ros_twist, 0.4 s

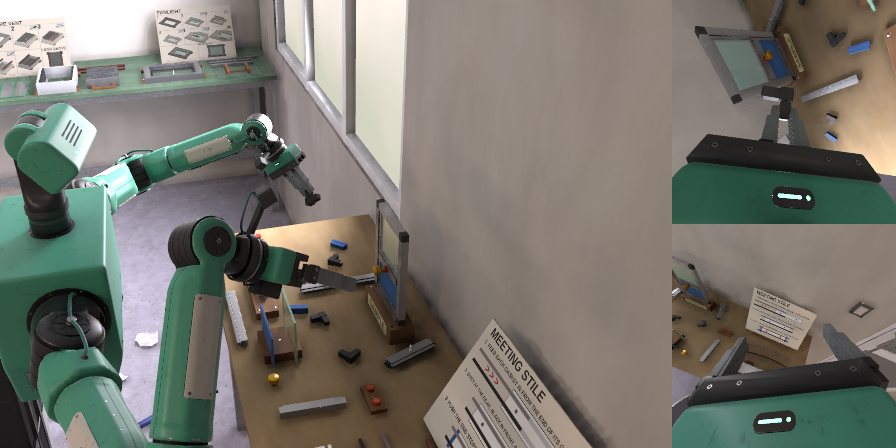R 471 -368 635, 83 17 -54, 41 -84 36, 110. L 632 458 356, 55 -31 -78, -55 57 -61, 14. Base. Camera 259 -1249 1253, 22 84 -50, 97 -26 -1

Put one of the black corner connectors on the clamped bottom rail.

right_twist: {linear: {x: 0.000, y: 0.001, z: 0.000}, angular: {x: 0.00, y: 0.00, z: 0.00}}
right_gripper: {position: 0.110}
left_twist: {linear: {x: -0.119, y: 0.157, z: -0.119}, angular: {x: 0.53, y: -0.31, z: -0.33}}
left_gripper: {position: 0.000}
cmd_vel: {linear: {x: 0.000, y: 0.000}, angular: {z: 0.000}}
